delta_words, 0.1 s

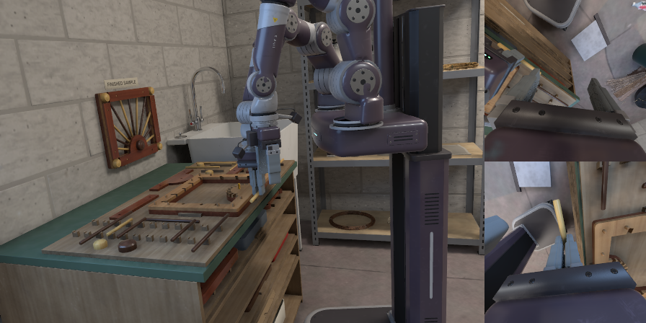R 13 338 1084, 0 100 0, -94 0 33, 8. L 41 259 961, -1 100 0, 21 0 -98, 94. Base. Camera 435, -2 22 97, 99 10 0

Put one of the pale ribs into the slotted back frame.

R right 0 tipaway 0 close 8 L right 0 tipaway 0 B496501454
